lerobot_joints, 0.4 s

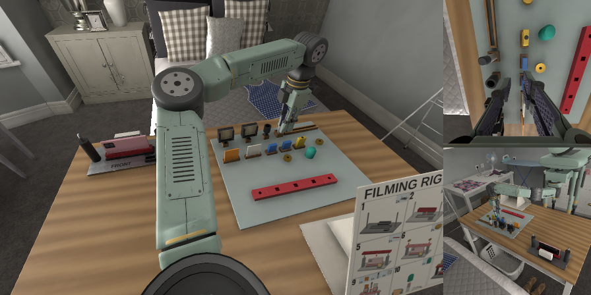R joints -6 109 89 80 71 94 12, 693 -337 124, 0 1 -100, -100 -6 0, 24. Torso joints 601. Base. Head -12 46. Camera 235 -16 532, 68 -14 -72, -20 -98 0
{"j1.pos": -5.8, "j2.pos": 108.8, "j3.pos": 89.4, "j4.pos": 80.1, "j5.pos": 71.5, "j6.pos": 94.2, "j7.pos": 11.8, "grip.pos": 20, "t1.pos": 600.8, "forward.pos": 0.0, "left.pos": 0.0, "turn_left.pos": 0.0, "pan.pos": -11.6, "tilt.pos": 45.7}

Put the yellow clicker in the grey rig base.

{"j1.pos": 5.4, "j2.pos": 106.3, "j3.pos": 92.7, "j4.pos": 72.5, "j5.pos": 73.7, "j6.pos": 92.4, "j7.pos": 9.1, "grip.pos": 20, "t1.pos": 600.8, "forward.pos": 0.0, "left.pos": -0.1, "turn_left.pos": 0.0, "pan.pos": -11.6, "tilt.pos": 45.7}
